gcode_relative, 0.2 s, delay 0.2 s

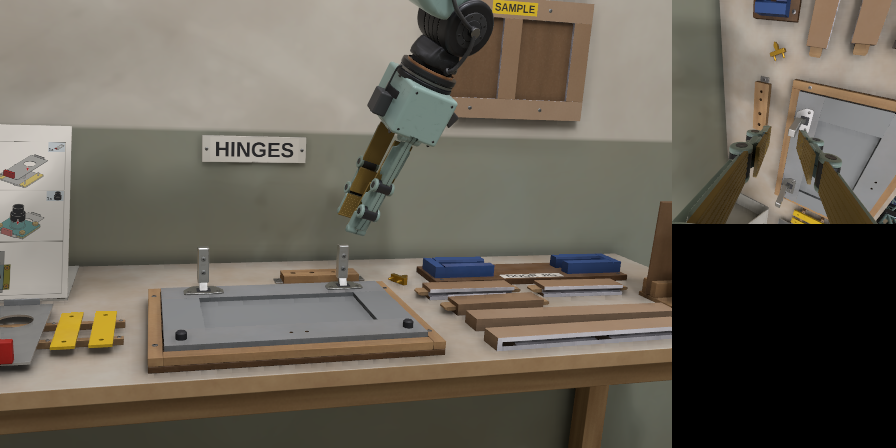R 634 -745 154, 29 31 -91, -95 0 -31, 45. Camera -433 -416 377, 94 -26 -21, -26 -97 5

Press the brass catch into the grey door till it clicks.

G91 G1 X26.7 Y-35.8 Z-21.0 A-11.3 B4.1 C5.7 S45.2
